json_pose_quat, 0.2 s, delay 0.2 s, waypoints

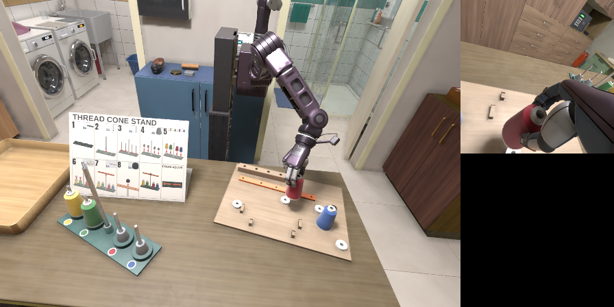R 207 -643 992, 13 -11 -99, -64 -77 0, 35, tips 13 15 105, 20 63 105, 5 62 105, -9 36 47, -18 35 43. Base. Camera 9 -1223 1516, -3 79 -61, 99 10 7
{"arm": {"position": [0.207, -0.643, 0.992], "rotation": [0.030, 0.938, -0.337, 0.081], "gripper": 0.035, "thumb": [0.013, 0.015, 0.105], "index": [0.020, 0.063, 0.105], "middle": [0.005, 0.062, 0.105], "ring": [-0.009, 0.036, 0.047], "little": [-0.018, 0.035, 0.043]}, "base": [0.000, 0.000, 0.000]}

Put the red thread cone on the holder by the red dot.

{"arm": {"position": [0.162, -0.661, 1.019], "rotation": [0.032, 0.920, -0.383, 0.075], "gripper": 0.021, "thumb": [0.015, 0.033, 0.101], "index": [0.019, 0.053, 0.103], "middle": [0.005, 0.053, 0.103], "ring": [-0.009, 0.035, 0.048], "little": [-0.018, 0.034, 0.043]}}
